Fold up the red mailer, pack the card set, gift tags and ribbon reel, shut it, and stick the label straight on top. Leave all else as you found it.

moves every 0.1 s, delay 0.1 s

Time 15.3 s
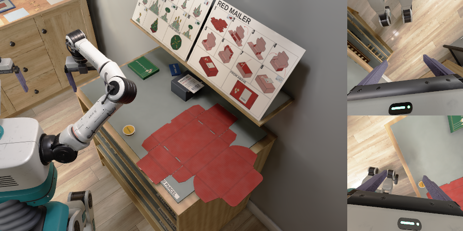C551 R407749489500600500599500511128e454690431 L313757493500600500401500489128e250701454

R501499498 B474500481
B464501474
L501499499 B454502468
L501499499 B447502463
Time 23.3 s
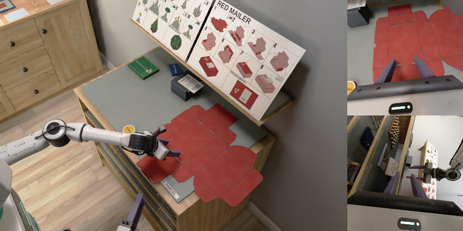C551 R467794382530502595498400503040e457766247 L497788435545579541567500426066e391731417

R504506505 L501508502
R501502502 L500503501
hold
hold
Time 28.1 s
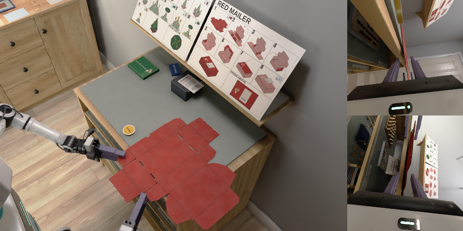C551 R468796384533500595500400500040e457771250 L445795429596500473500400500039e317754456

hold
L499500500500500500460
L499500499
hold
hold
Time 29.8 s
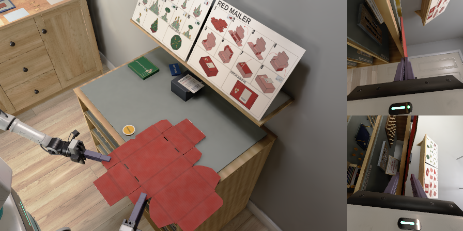C551 R468796384533500595500400500040e457771250 L428795425596504472503400496002e303751454

L502490497525500521500
L501493497524501521500
L502495496525501521500
L504494496528500522500
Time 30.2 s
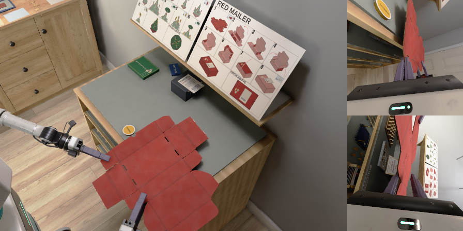C551 R468796384533500595500400500040e457771250 L428790424589540480531413461002e296744453

L504495496529499524500
L504496495529499525500
L505497494530500525500
L506499493530500525500e588472497
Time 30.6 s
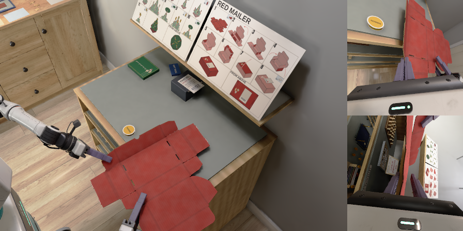C551 R468796384533500595500400500040e457771250 L430787421570571505554452431002e315740457

L506500493529500525500e591467483
L506501492529499525500e588462470
L506502492529500525500e582465458
L505505493529500525500e574476450
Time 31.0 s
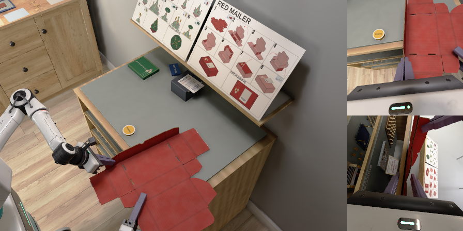C551 R468796384533500595500400500040e457771250 L433786418542581541563507422002e353726451

L505508493528500525500e565474439
L504509493528499526500e558471426
L504508494524499523500e545478426
L503507497518499518500e530490441
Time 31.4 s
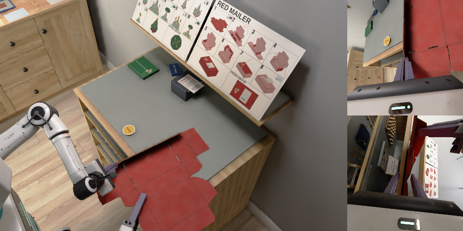C551 R468796384533500595500400500040e457771250 L436788414515565575551560438002e382713423

L502504499511500511500e517500465
hold
L499501501498500499500
L498499502492499494500
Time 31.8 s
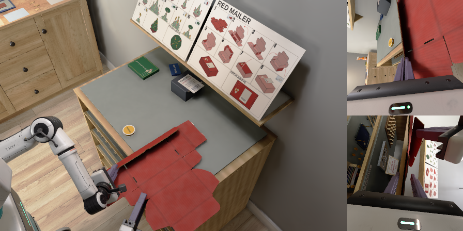C551 R468796384533500595500400500040e457771250 L436789414508556583543573447002e391711407

L497498504485499489500
L496496506479500484500
L495496507476500481500e454494557
L494496507475499480500e447503558
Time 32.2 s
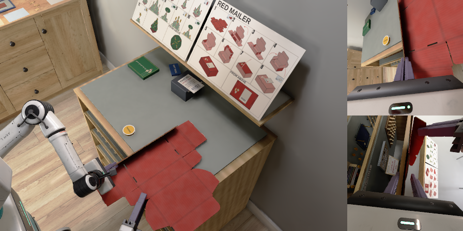C551 R468796384532500595500400500040e457771250 L435788416521572566555547431002e381706420

R502499505 L494497507475499480500
R505498514e506500514 L494498507475499480500
R507498520 L494500507478499482500
R507497522 L496500506483500487500
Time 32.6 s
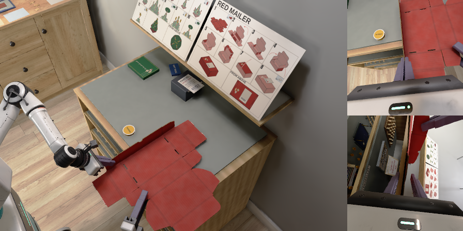C551 R470795388532500595500400500040e458771253 L433786418545582536563499422002e355710445

R505498516 L498500504489500492500
R503499507 L499500502
hold
hold
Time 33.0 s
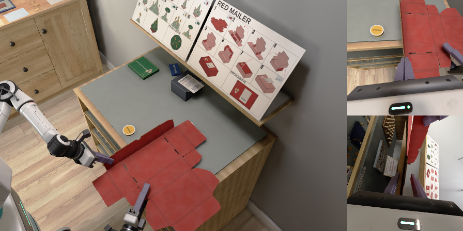C551 R472795394532500595500400500040e460772259 L432786420554581524562482423002e340717453

hold
hold
R500500500500502500460 L500500500500500500540
R500501500500503500500 L500500500500500500540
R499501500500503500500 L500500500500500500540
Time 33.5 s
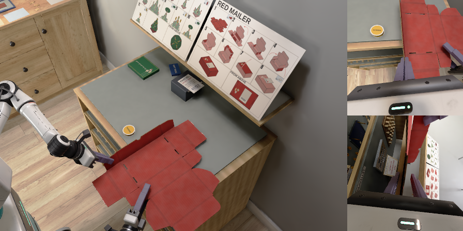C551 R472795394534500594500400500040e460773259 L432786420554581524562482423002e341717453

R500500500500503500500 L500500500501500500540
R500500500499502500500 L500500500501500500540
L499499500500500500540
L497494499500500500540
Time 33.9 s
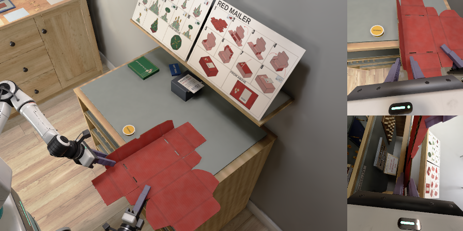C551 R472795394538500593500400500003e460773260 L432786420554581525562483423042e341717452

L494488497500500500540
L492478496500500500540
R500501500 L490471496500501500525e485485498
R499499500495500497500 L492471500500505498500
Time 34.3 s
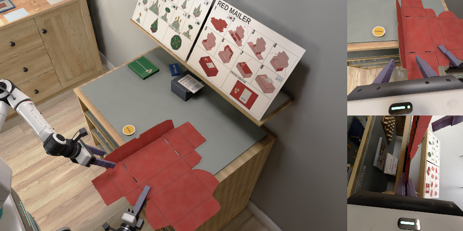C551 R472795394538500593500400500002e460773260 L429781419554581525562483423083e338714452

R499497501490500493500 L495476505501510497500
R500495502484500488500 L498485512501517495500
R499494502480500485500 L501492516502522494500
R499493502477500483500e517462516 L501496519502524493500
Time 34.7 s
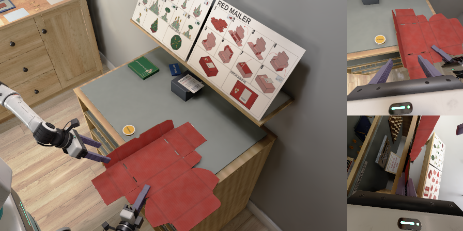C551 R472793394538509592490401514002e463768262 L427770421561578517548481414090e325715454

R499495502476500483500e516460522 L501496519502524492500
R498496503476500483500e514461526 L501496519503524492500
R497497503476500483500e510465532 L501496519503525492500
R497497504475500483500 L500496519503525492500
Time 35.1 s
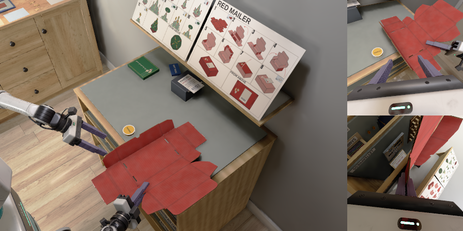C551 R471790395544529585467417545002e469752270 L427768429571570495512480403090e307725455

R497496505475500484500 L499496519503525492500
R497497505476500484500 L499497518503525493500
R496499505476499484500 L499496517503525492500
R496499505476499484500 L498496517503525492500
